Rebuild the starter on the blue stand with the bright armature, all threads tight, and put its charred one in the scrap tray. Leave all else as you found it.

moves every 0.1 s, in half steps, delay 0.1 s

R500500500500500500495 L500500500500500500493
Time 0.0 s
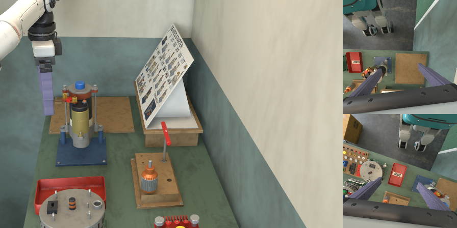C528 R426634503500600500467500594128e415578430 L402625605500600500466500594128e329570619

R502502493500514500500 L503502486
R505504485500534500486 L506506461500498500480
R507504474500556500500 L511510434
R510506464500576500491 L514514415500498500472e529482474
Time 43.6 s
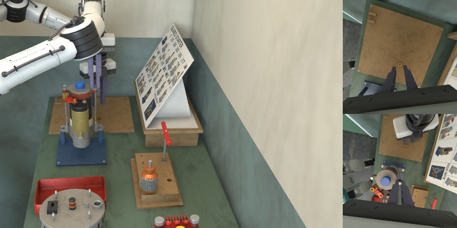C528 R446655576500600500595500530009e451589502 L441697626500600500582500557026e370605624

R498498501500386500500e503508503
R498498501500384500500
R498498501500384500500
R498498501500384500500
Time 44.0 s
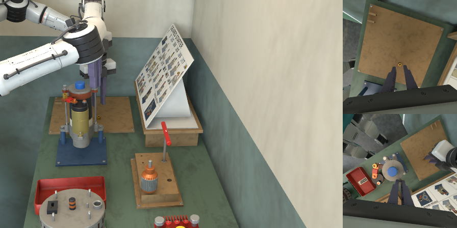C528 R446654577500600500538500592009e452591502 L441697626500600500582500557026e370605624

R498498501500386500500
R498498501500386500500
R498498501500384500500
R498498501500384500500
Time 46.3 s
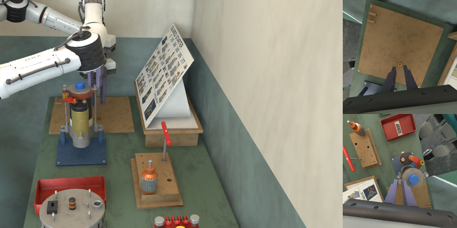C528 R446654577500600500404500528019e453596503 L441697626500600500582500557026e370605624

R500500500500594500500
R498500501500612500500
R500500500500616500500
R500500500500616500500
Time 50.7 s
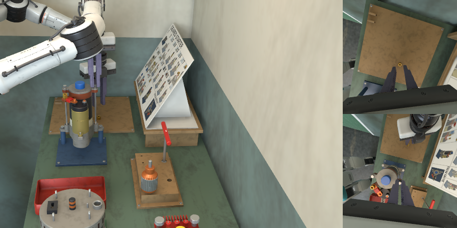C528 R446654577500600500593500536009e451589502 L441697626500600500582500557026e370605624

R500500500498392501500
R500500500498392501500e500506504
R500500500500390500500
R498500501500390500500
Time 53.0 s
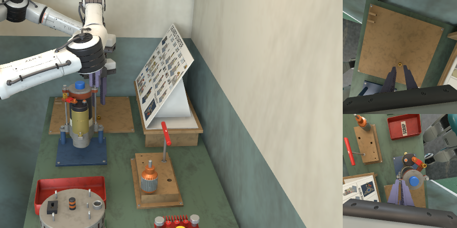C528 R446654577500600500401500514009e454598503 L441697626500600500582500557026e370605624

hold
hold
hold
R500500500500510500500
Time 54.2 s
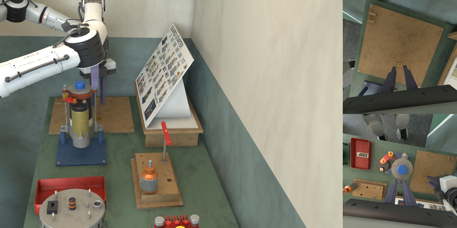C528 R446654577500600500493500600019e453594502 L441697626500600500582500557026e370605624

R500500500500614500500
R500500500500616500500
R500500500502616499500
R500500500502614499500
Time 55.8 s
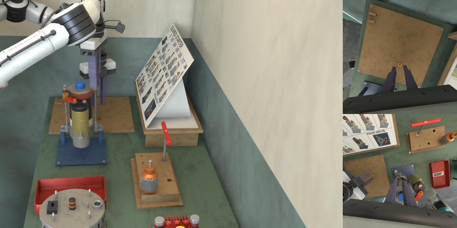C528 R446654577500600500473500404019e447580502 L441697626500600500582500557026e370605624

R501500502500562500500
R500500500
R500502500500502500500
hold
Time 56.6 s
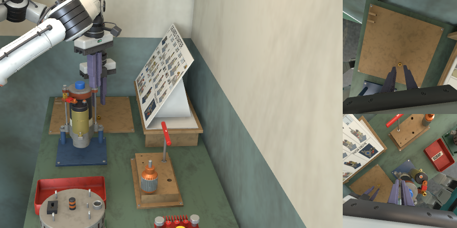C528 R446654577500600500446500416009e445577502 L441697626500600500582500557026e370605624

R500500500500390500500
R500500500500386500500
R500500500500384500500
R500500500500384500500
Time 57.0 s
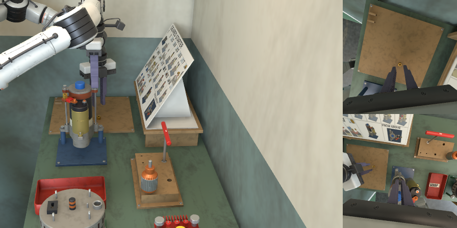C528 R446654577500600500526500403009e448581502 L441697626500600500582500557026e370605624

R500500500500384500500
R501500502500384500500e506514500
R501500502500386500500
R501500502500386500500
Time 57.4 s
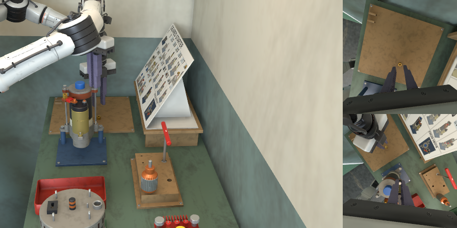C528 R446654576500600500591500458009e450586501 L441697626500600500582500557026e370605624

R501500502500384500500
R501500502500384500500
R501500502498386501500
R498500501500386500500
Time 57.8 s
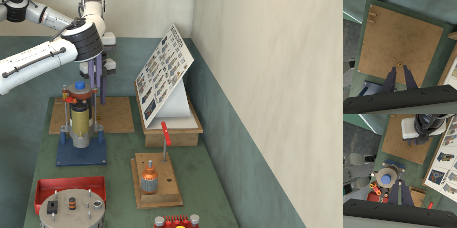C528 R446654576500600500590500543009e452590501 L441697626500600500582500557026e370605624

R498500501500384500500e503508501
R498500501500384500500
R498500501500384500500
R498500501500384500500
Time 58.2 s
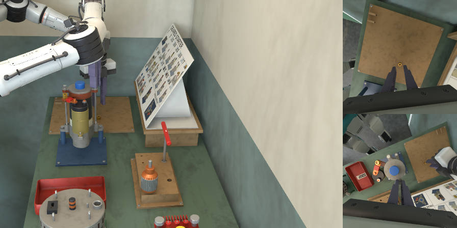C528 R446654577500600500526500597009e452592502 L441697626500600500582500557026e370605624

R498500501500384500500
R498500501500384500500
R498500501500386500500
R498500501500386500500
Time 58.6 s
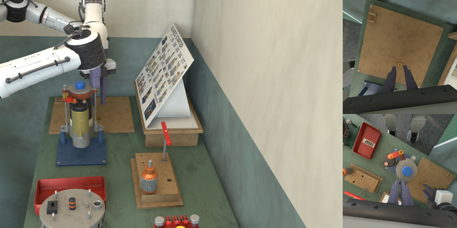C528 R446654577500600500442500581009e453595502 L441697626500600500582500557026e370605624

R500500500499384498500
R500500500499394498500
R500500500500438500500
R500500500500480500500
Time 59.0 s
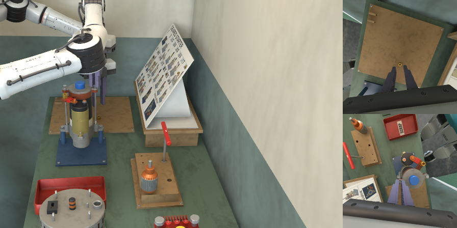C528 R446654577500600500401500516009e454598503 L441697626500600500582500557026e370605624

hold
hold
R500500500500500500510
hold
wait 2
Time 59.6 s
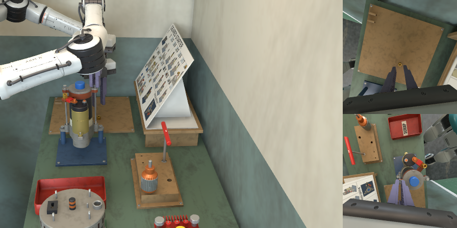C528 R446654577500600500401500513011e454598503 L441697626500600500582500557026e370605624

hold
hold
R500500500500512500500e498490501
R500500500500554500500
R499500498500594500500
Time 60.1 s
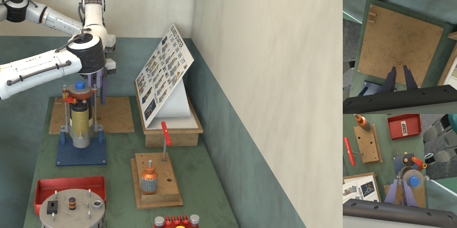C528 R446654577500600500401500516019e453597503 L441697626500600500582500557026e370605624

R499500498498612501500
R500500500500614500500
R500500500500614500500
R500500500500616500500
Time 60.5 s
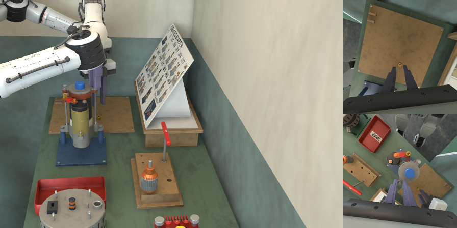C528 R446654577500600500441500581019e453595503 L441697626500600500582500557026e370605624

R500500500500616500500e495484498
R500500500502616499500
R500498500502616499500
R500500500500614500500
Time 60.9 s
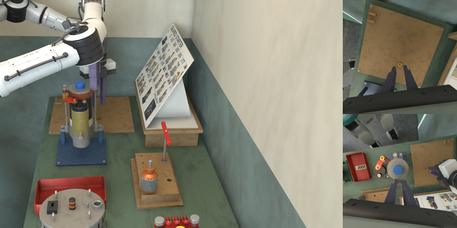C528 R446654577500600500525500597019e452592502 L441697626500600500582500557026e370605624

R500500500500614500500
R500500500500616500500
R500500500502616499500e495480498
R500500500502614499500
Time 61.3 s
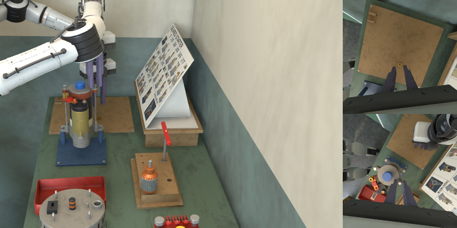C528 R446654577500600499590500544019e451590502 L441697626500600500582500557026e370605624

R498498501500614500500
R500500500500616500500
R500500500502616499500
R500500500502614499500e490478497
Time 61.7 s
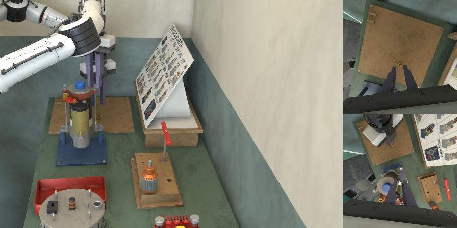C528 R446654577500600500591500459019e450586502 L441697626500600500582500557026e370605624

R500498500500614500500
R500500500500616500500
R500500500500616500500
R500500500500614500500
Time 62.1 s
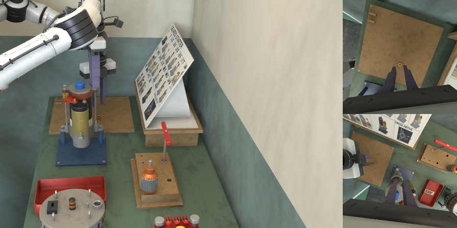C528 R446654577500600500527500404019e448582502 L441697626500600500582500557026e370605624

R500498500500614500500
R500500500500604500481e485476501
R500500500500562500500
R500500500500522500500
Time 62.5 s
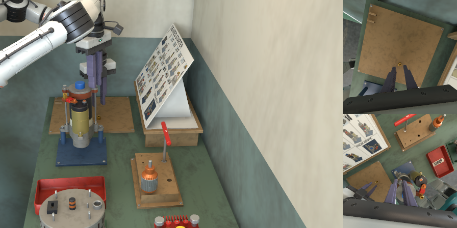C528 R446654577500600500447500415019e445578502 L441697626500600500582500557026e370605624

hold
hold
hold
hold
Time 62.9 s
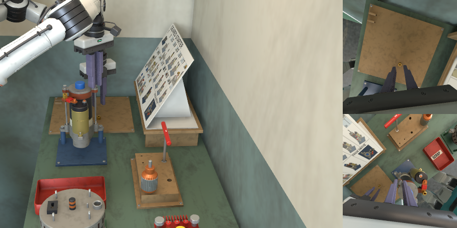C528 R446654577500600500439500421019e445577502 L441697626500600500582500557026e370605624

hold
hold
hold
R500500500500488500500
R500500500500446500500
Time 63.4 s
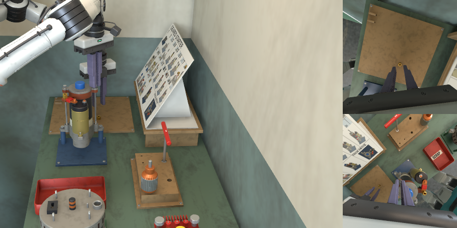C528 R446654577500600500439500421009e445577502 L441697626500600500582500557026e370605624

R500500500500406500500
R500500500500388500500
R500500500500386500500
R500500500500386500500
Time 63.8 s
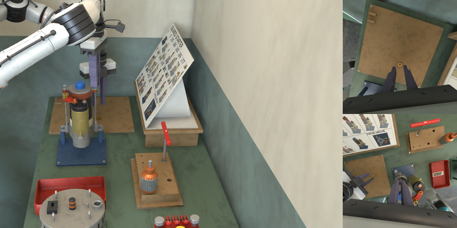C528 R446654577500600500494500400009e447580502 L441697626500600500582500557026e370605624

R500500500500384500500
R500500500500384500500
R500500500498386501500
R500500500498386501500e503512503
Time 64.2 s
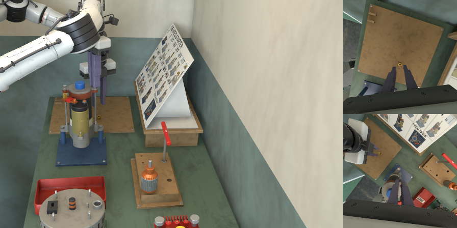C528 R446654577500600500573500432009e450585502 L441697626500600500582500557026e370605624

R500500500500384500500
R500500500500384500500
R500500500498384501500
R500500500498384501500
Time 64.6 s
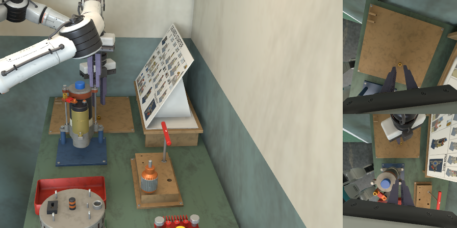C528 R446654577500600500599500512009e451588502 L441697626500600500582500557026e370605624

R500500500500386500500
R500500500501386502500
R500500500498384501500
R500500500500384500500
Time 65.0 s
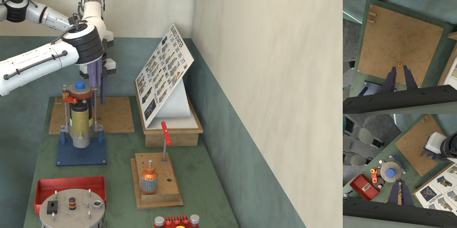C528 R446654577500600500555500584009e452592502 L441697626500600500582500557026e370605624

R500500500500386500500e501506504
R500500500498386501500
R500500500498384501500
R500500500500384500500
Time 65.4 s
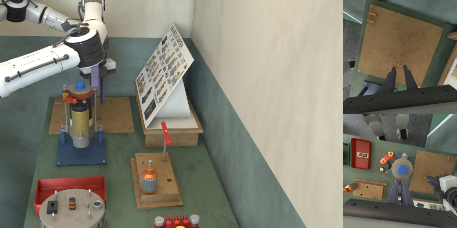C528 R446654577500600500472500596009e453594502 L441697626500600500582500557026e370605624

R500500500500384500500
R500500500500384500500
R500500500500396500500
R500500500500438500500
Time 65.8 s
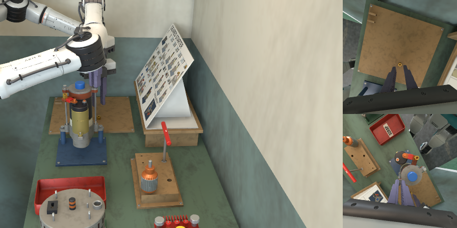C528 R446654577500600500408500539009e453597503 L441697626500600500582500557026e370605624

hold
hold
R500500500500500500510
hold
hold
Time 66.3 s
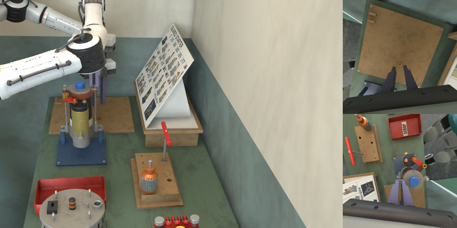C528 R446654577500600500401500513009e454598503 L441697626500600500582500557026e370605624

hold
hold
hold
hold
R500500500500530500500
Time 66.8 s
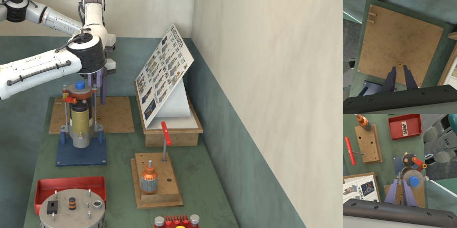C528 R446654577500600500401500513019e454598503 L441697626500600500582500557026e370605624

R500500500500578500500e497488499
R500500500500606500500
R500500500500614500500
R500500500500616500500
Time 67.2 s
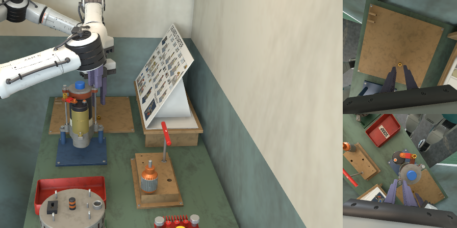C528 R446654577500600500425500566019e453596503 L441697626500600500582500557026e370605624

R498500501500616500500
R498500501500614500500
R500500500500614500500e497484497
R500500500500616500500
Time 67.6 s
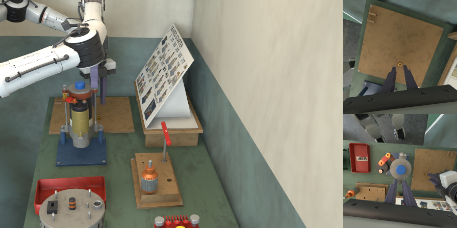C528 R446654577500600500502500600019e453594503 L441697626500600500582500557026e370605624

R500500500502616499500
R500500500502614499500
R502500499500614500500
R500500500500616500500e493482498
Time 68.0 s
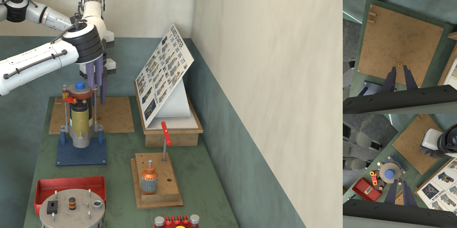C528 R446654577500600500578500563019e452591502 L441697626500600500582500557026e370605624

R498500501500616500500
R500498500500616500500
R502500499502616499500
R500500500502614499500
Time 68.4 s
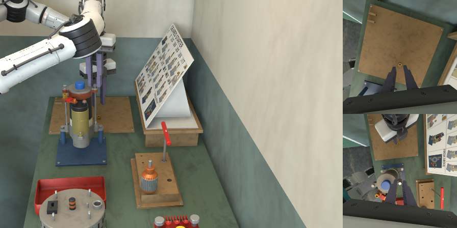C528 R446654577500600500598500480019e450588502 L441697626500600500582500557026e370605624

R500500500500614500500
R500500500500616500500e488476502
R502500499500616500500
R500500500500614500500
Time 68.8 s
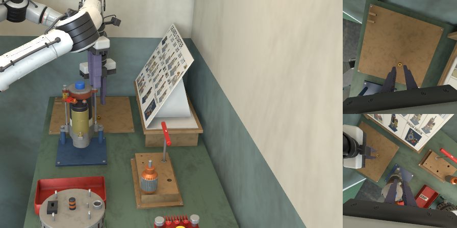C528 R446654577500600500547500412019e449584502 L441697626500600500582500557026e370605624

R500500500500614500500
R500500500499616498500
R498500501500614500481
R498500501500584500500
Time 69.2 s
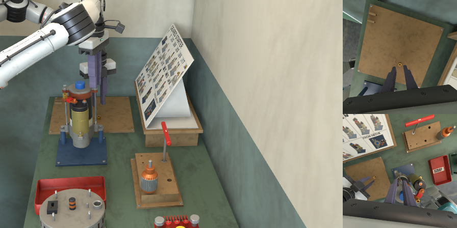C528 R446654577500600500463500407019e446579502 L441697626500600500582500557026e370605624

R500500500500538500500
hold
hold
R502500499500500500500
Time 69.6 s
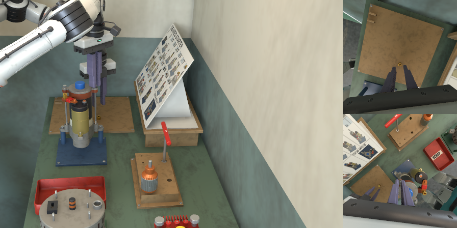C528 R446654577500600500439500420009e445578502 L441697626500600500582500557026e370605624

hold
R502500499500470500500
R500500500500422500500
R500500500500394500500
R502500499500386500500e510514498
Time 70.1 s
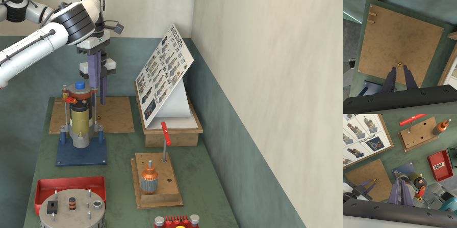C528 R446654577500600500473500404009e446579502 L441697626500600500582500557026e370605624

R502500499500386500500
R502500499500386500500
R500500500500384500500
R501500502500384500500
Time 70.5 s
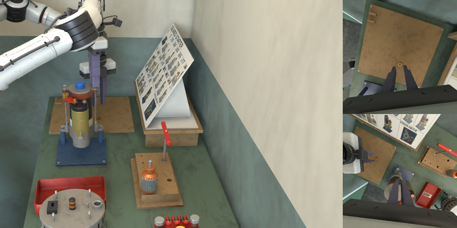C528 R446654577500600500556500417009e449583502 L441697626500600500582500557026e370605624

R501500502498386501500
R501500502500386500500
R501500502500384500500
R501500502500384500500
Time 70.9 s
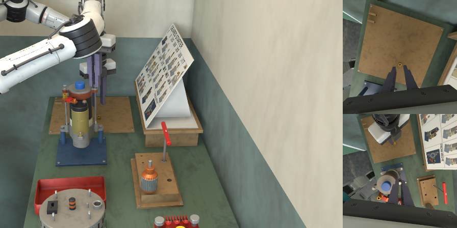C528 R446654576500600500599500490009e451588502 L441697626500600500582500557026e370605624

R501500502500384500500e503510501
R499500503500384500500
R498500501500386500500
R498500501499386503500
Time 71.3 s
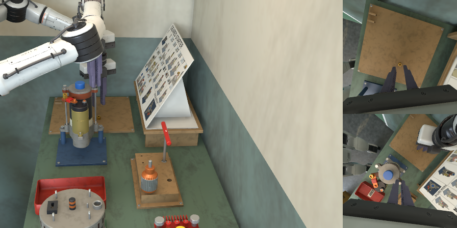C528 R446654576501600500572500570009e452591502 L441697626500600500582500557026e370605624

R498500501498384501500
R498500501500384500500
R498500501500384500500
R498500501498384501500
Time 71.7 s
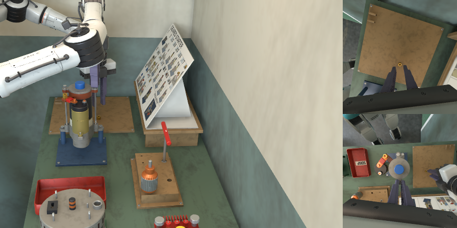C528 R446654577500600500493500600009e453594502 L441697626500600500582500557026e370605624

R498500501498384501500e501506502
R498500501498386501500
R497500499498386501500
R499500498498386501500
